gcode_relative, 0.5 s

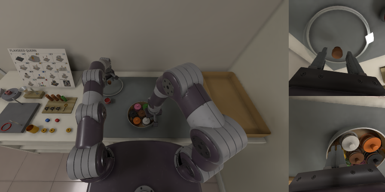R 340 -51 74, 7 2 -100, -25 97 0, 4. L 659 292 78, 14 16 -98, -73 68 0, 56. Base. Head 0 55. Camera 16 1 789, 57 0 -82, 0 -100 0

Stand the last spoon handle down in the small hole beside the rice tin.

T1 G91 G1 X-0.4 Y-0.3 Z-0.1 A0.0 B0.0 C0.0 S26.0
T2 G91 G1 X-0.6 Y0.4 Z-0.4 A-0.1 B0.1 C0.0 S3.7
